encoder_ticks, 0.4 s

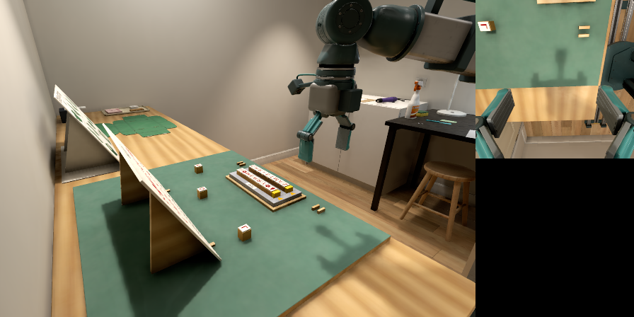R joints 36 101 57 59 0 -101 54, 510 -330 192, 0 0 -100, -100 0 0, 96. Torso joints 641. Base. Camera 899 -44 370, -51 -77 -38, -83 55 -1
2455,3195,57,59,2050,901,2663,96,641,0,0,2048

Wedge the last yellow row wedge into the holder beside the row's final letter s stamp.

done
